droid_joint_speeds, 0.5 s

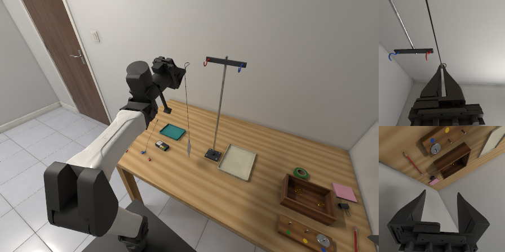R joints -11 -12 124 21 68 23, 421 -289 999, 74 24 -63, 17 83 53, 75. L joints -25 -15 106 -22 67 9, 480 415 1307, 95 1 32, -1 100 -1, 5. Camera 23 51 1518, 63 46 -62, 59 -81 0

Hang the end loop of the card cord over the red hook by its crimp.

[0.00, 0.00, 0.00, 0.00, 0.00, 0.00, 0.00, 0.18, -0.07, -0.01, 0.10, 0.16, -0.08, 1.00]
